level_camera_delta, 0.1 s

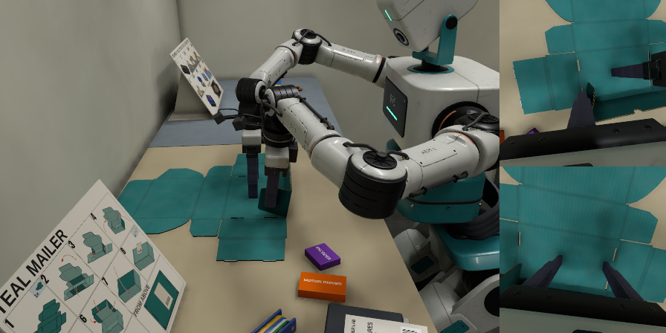R -16 543 1063, -2 100 0, 3 0 100, 100. L 23 506 898, -11 98 17, 5 -17 98, 0. Base. Camera 1358, -2 42 91, 100 5 0

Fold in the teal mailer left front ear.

R504513500499499499501 L509504530501500505500 B500500500
